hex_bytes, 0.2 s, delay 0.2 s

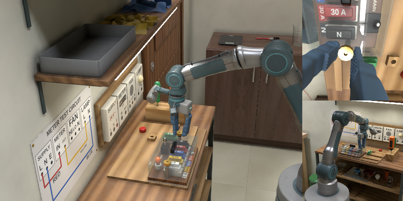R 76 883 1437, 0 100 0, -86 0 51, 26. Base. Camera 984, -2 45 89, 100 4 0

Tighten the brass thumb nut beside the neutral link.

7B47F38007FC802D2DC68800800800
